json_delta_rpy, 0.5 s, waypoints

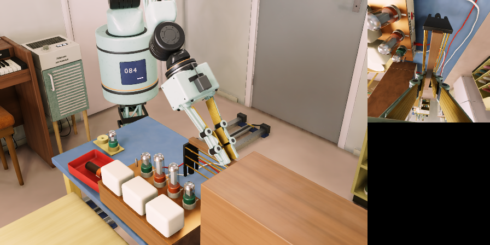R 1103 65 191, 61 28 -74, -42 91 0, 19. Base. Camera 1890 -290 797, -82 25 -51, 30 95 -2

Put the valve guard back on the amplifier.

{"arm": {"position": {"x": -18.2, "y": -60.4, "z": 173.3}, "rotation": {"roll": 0.0, "pitch": 0.0, "yaw": 0.1}, "grip": 0.00}, "base": {"forward": 0.1, "left": 0.0, "turn_left": 0.0}}
